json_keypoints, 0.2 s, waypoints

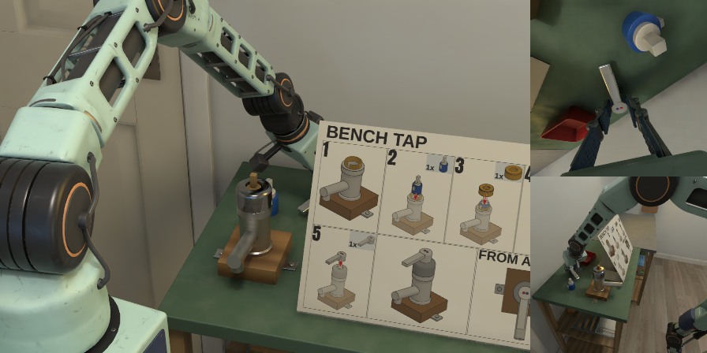R 763 -56 41, 48 -23 -85, 45 89 1, 33. Base. Camera -501 -497 918, 77 35 -54, 40 -91 -2
{"arm": {"points": [705.8, -27.9, 142.5, 751.1, -79.5, 40.6, 775.1, -32.5, 41.1]}, "base": [0.0, 0.0, 0.000]}

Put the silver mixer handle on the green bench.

{"arm": {"points": [705.2, -28.4, 138.4, 757.9, -65.4, 36.6, 767.0, -47.6, 36.8]}, "base": [-0.1, 0.1, 0.000]}
